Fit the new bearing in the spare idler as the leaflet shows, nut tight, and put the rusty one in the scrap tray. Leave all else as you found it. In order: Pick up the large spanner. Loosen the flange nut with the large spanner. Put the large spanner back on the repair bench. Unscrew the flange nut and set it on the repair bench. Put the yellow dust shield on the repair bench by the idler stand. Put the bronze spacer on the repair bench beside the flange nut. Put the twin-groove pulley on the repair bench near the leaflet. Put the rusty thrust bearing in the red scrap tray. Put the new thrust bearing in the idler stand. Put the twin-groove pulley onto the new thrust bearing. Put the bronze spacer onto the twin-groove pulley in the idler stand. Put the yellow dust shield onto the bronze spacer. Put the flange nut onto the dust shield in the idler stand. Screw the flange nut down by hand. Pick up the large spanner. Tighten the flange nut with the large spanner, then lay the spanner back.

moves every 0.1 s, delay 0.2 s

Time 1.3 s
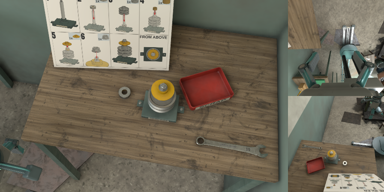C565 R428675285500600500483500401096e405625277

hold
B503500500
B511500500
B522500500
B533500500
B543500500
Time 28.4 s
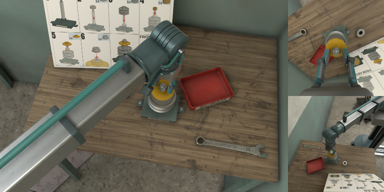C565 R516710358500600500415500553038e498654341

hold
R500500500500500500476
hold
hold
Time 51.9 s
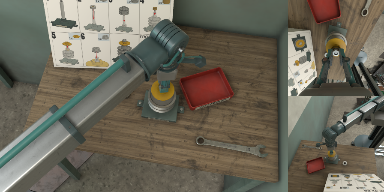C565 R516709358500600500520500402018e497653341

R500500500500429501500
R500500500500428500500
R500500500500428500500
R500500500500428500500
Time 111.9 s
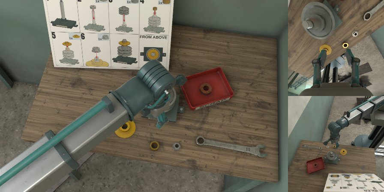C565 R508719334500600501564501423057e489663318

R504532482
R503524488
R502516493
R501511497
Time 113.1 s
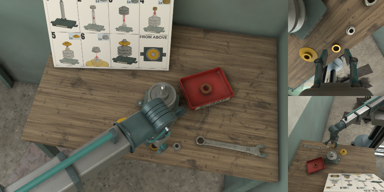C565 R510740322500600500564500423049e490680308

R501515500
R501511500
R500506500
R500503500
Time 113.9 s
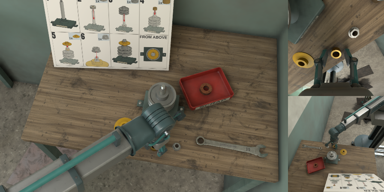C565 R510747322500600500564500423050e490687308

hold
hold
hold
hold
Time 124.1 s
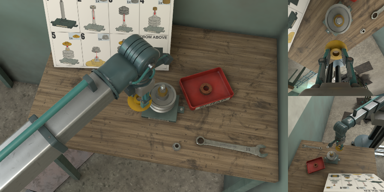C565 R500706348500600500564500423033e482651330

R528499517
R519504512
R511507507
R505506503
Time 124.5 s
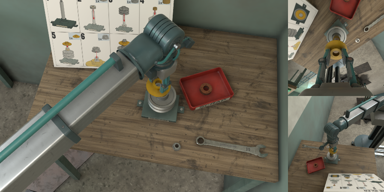C565 R513701356500600500564500423033e495647339

R502504501
hold
hold
hold
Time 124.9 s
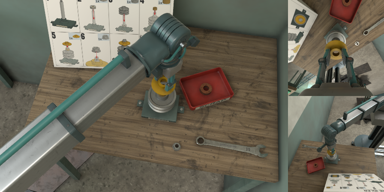C565 R516703358500600500564500423033e498649341

R500507500
R500513500
R500518500
R500518500
R499516500
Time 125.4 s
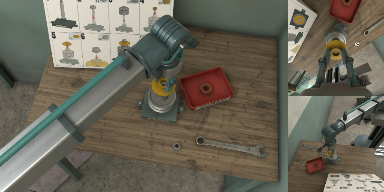C565 R516705358500600500564500423033e498651341

R500514500
R500511500
R500507500
hold
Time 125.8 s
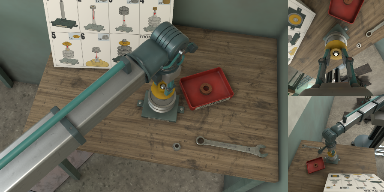C565 R516711358500600500564500423033e498656341

hold
R500500500
hold
hold
R500501500500500500521
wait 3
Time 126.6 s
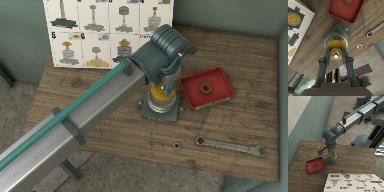C565 R516713358500600500564500423033e498657341

hold
hold
hold
hold
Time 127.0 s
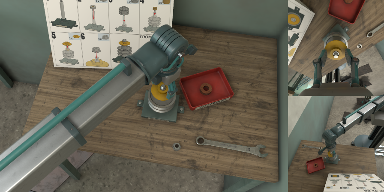C565 R516713358500600500564500423054e498658341

R500492500
R500484498500499500500
R504477488500497500500
R508477476500495500500
R514485460500493500500
R518496449500492500500
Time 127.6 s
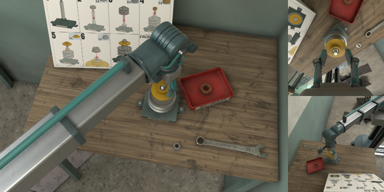C565 R516709357500600500565500424054e498654340

R520510443500491500500
R520523444500491500484
R517536451499491500500
R515545458499491500500
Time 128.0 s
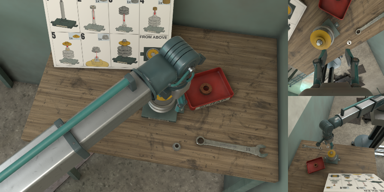C565 R522707341500600500571500430054e502652326

R511553468499491500500
R508555476500491500500
R505550485500493500500
R503542491500494499500
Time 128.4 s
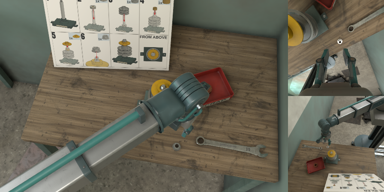C565 R527720326500600500578500438038e506664313

R502530496500496499500
R501521498500497500500
R500514499500498500500
R500510500
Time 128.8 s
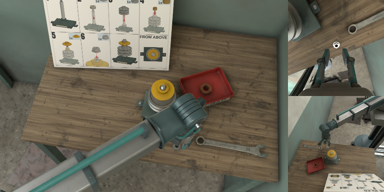C565 R528736322500600500583500444038e507677309

hold
hold
hold
hold
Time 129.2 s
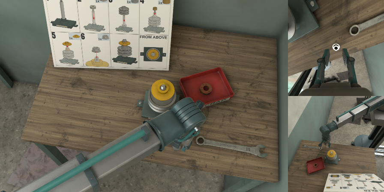C565 R528740322500600500584500446038e507680309

R500507500
R500513500
R500518499
R500518499
R500514499
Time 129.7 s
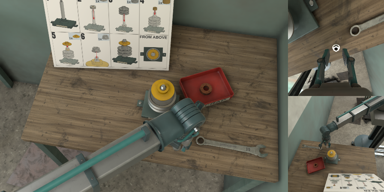C565 R528741322500600500584500446038e507682309

R500509500
R500505500
hold
R500501500
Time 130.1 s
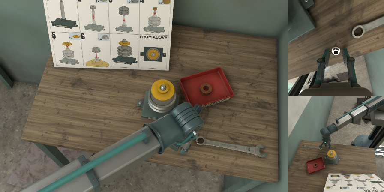C565 R528747322500600500584500446038e507686309

R500501500500500500476
hold
hold
hold
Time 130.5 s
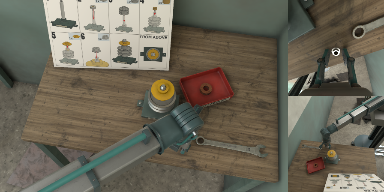C565 R528747322500600500584500446037e507687309

hold
hold
R500500500500500500495
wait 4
R500494500
R500488501
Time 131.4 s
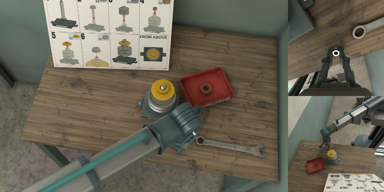C565 R528747322500600500584500446018e507687309

R499482502500495500500
R498480505500489500500
R497477508500483500500
R496474512500479500500
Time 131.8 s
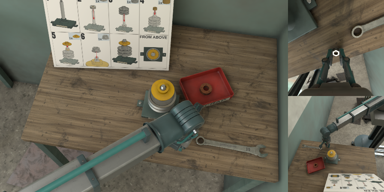C565 R528743322500600500585500448018e507684309

R495473514500477500500
R495473516500477500500
R494474516500477500500
R494474517500477500500
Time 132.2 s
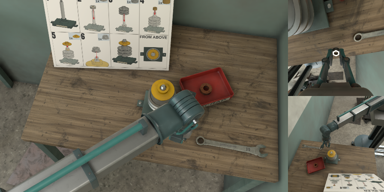C565 R527735326500600500595500470018e506677312

R494474517500476500500
R494475517500476500500
R494475518500476500500
R493475518500477500500
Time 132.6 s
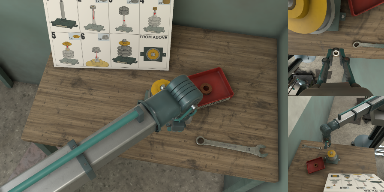C565 R525726332500600500600500497018e504669317

R493476519500477500500
R493476519500477500500
R493476520500477501500
R493476519500476501500
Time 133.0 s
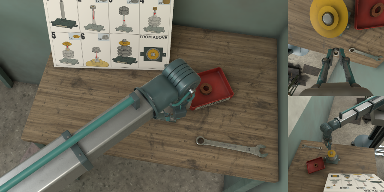C565 R523718338500600500597500524018e503662322

R494477520500476500500
R493477521500476500500
R492479522500477500500
R492480522500477500500
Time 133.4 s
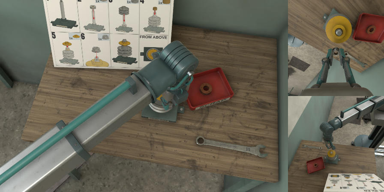C565 R520710345500600500586500550018e501655328

R492482523500477500500
R492487524500478500500
R493495521500481500500
R495503516500484500500
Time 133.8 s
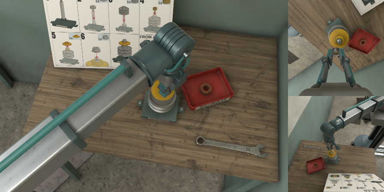C565 R518703352500600500570500572018e499649335

R497507509501488500500
R498508504501492500500
R499507501501495500500
R500505500500497500500
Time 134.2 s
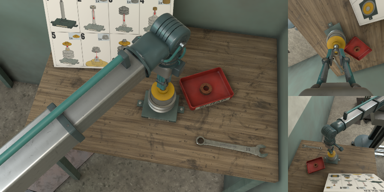C565 R516703358500600500556500583018e498649341

hold
hold
hold
hold
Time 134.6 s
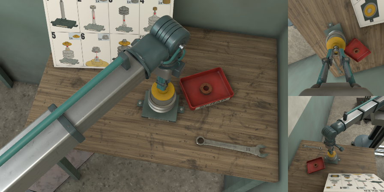C565 R516705358500600500553500585018e498650341

R500502500
R500504500
R500505500
R500505500500499500500
R500505500
R500505500
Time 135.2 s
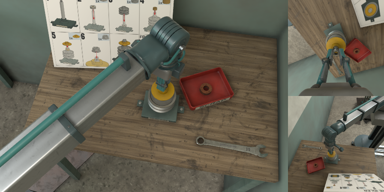C565 R516706358500600500553500585018e498651341

hold
R500503500
hold
R500502500
